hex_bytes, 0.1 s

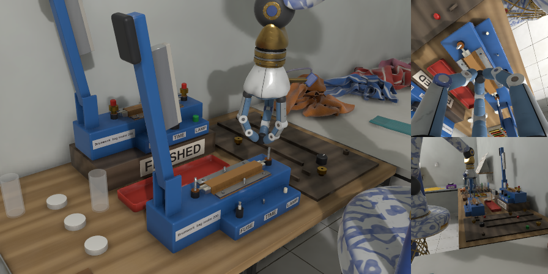R 127 361 773, 0 100 0, -34 0 -94, 11, tips 0 -13 146, 12 7 146, -12 7 146. Base. Camera 528, 1 43 90, 100 -3 0

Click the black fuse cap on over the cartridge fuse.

7E994E804800800800FFF800800800800800800800800800800800800
